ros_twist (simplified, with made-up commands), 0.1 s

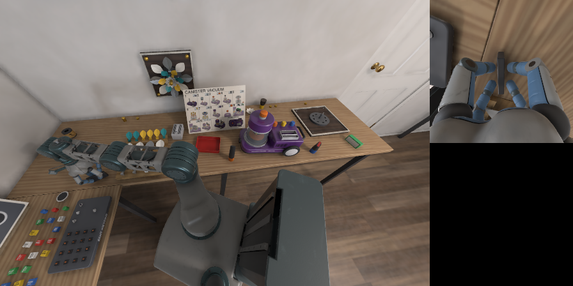R 718 6 44, 0 0 -100, 11 -99 0, 39, tips 0 -29 157, 29 0 157, 0 29 157, -29 0 157. Base. Head -69 52. Camera -33 93 786, 22 -57 -79, -93 -36 0

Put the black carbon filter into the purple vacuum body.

twist: {linear: {x: 0.000, y: 0.000, z: 0.000}, angular: {x: 0.00, y: 0.00, z: 0.00}}
gripper: {position: 0.039}
thumb: {thumb_x: 0.000, thumb_y: 0.000, thumb_z: 0.000}
index: {index_x: 0.000, index_y: 0.000, index_z: 0.000}
middle: {middle_x: 0.000, middle_y: 0.000, middle_z: 0.000}
ring: {ring_x: 0.000, ring_y: 0.000, ring_z: 0.000}
cmd_vel: {linear: {x: 0.000, y: 0.000}, angular: {z: 0.00}}
head: {pan: 0.00, tilt: 0.00}
